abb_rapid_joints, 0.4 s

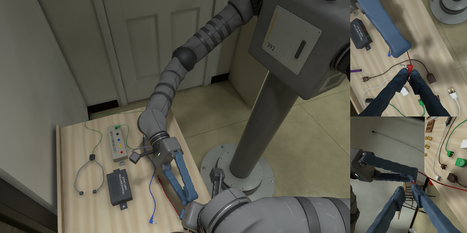R joints 58 2 -63 59 -67 50 -22, 600 251 197, 0 99 -14, 36 -13 -92, 14. L joints 93 50 -93 79 -105 94 -138, 623 309 184, 7 -27 -96, -68 69 -24, 4. Camera 723 413 784, -28 -56 -78, -89 45 0
T_ROB_R: MoveAbsJ [58.5,2.4,-63.3,59.3,-67.2,49.8,-21.5], vmax, fine, tool0;
T_ROB_R: g_MoveTo 14.3;
T_ROB_L: MoveAbsJ [92.6,50.5,-92.9,78.5,-104.6,94.2,-137.9], vmax, fine, tool0;
T_ROB_L: g_MoveTo 3.7;

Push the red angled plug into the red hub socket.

T_ROB_R: MoveAbsJ [58.6,1.7,-63.4,58.6,-67.2,49.7,-21.6], vmax, fine, tool0;
T_ROB_L: MoveAbsJ [93.8,51.8,-93.0,78.7,-102.8,94.5,-154.2], vmax, fine, tool0;
T_ROB_L: g_MoveTo 1.2;
